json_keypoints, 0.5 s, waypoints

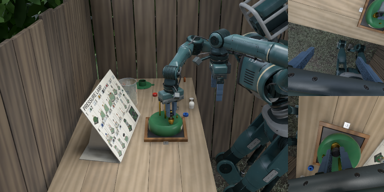R 482 85 126, 0 0 -100, 88 47 0, 21. L 314 273 332, 0 0 -100, 0 -100 0, 110. Base. Camera 536 1389 881, 5 -89 -45, -100 -3 -4
{"right": {"points": [482.1, 85.2, 245.8, 464.3, 75.8, 125.8, 500.3, 95.1, 125.9]}, "left": {"points": [314.3, 273.1, 451.8, 314.3, 208.0, 331.8, 314.3, 338.0, 331.8]}, "base": [0.0, 0.0, 0.000]}

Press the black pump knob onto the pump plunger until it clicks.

{"right": {"points": [481.0, 84.1, 234.5, 468.3, 77.4, 114.4, 494.3, 91.3, 114.5]}, "left": {"points": [314.4, 273.1, 451.7, 314.3, 208.0, 331.8, 314.4, 338.0, 331.7]}, "base": [0.2, -0.2, 0.000]}
